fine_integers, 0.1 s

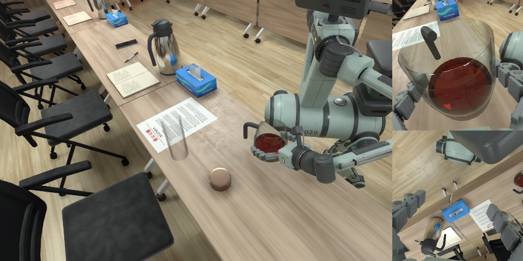R 333 10 470, 0 0 -100, 0 100 0, 116. L 292 463 46, 56 -71 -42, -78 -62 1, 116. Camera 342 1063 697, 23 -68 -70, -97 -21 -12
33339,962,46954,9,31412,34,11600,29198,46339,4602,20798,-10012,13262,11600

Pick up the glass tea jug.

33339,961,46955,9,31411,33,11600,29190,46344,4606,20802,-10017,13261,7598
